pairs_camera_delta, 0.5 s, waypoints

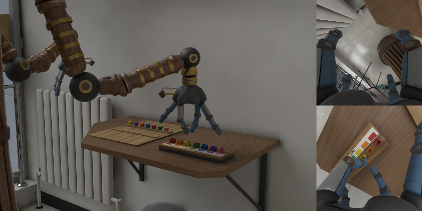R 123 94 1509, 1 99 17, 64 -13 76, 17, tips 0 -18 179, 146 0 157, 0 18 179, -137 0 165. L -455 -79 2001, 0 99 17, 88 8 -47, 195, tips 0 110 179, 110 0 179, 0 -110 179, -110 0 179. Camera 432, 0 -99 -17

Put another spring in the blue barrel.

R: position x=-78 y=-26 z=+155 rotation rx=-0.2 ry=+21.5 rz=+4.1 grip=+1 thumb thumb_x=+0 thumb_y=+0 thumb_z=+0 index index_x=+1 index_y=+0 index_z=+0 middle middle_x=+0 middle_y=+0 middle_z=+0 ring ring_x=-7 ring_y=+0 ring_z=-5 | L: position x=+0 y=+0 z=+0
